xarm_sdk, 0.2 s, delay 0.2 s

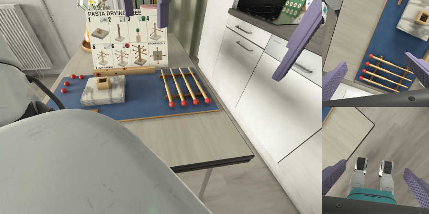R 372 22 315, 0 0 -100, 0 -100 0, 128. L 347 393 339, 0 0 -100, 0 100 0, 128. Base. Head 50 44. Camera 123 63 418, 46 55 -69, 77 -64 0
right.set_servo_cartesian([371.8, 21.8, 314.7, -179.9, 0.0, 0.0])
right.set_gripper_position(850)
left.set_servo_cartesian([346.9, 393.2, 338.9, 180.0, 0.0, -179.9])
left.set_gripper_position(850)
base.move(0.0, 0.0, 0.0)
head.move(50.0, 43.9)

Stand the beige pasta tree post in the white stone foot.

right.set_servo_cartesian([371.8, 21.7, 314.7, -180.0, 0.0, 0.0])
left.set_servo_cartesian([346.2, 393.7, 339.0, 180.0, 0.0, -179.9])
base.move(0.0, 0.0, -2.3)
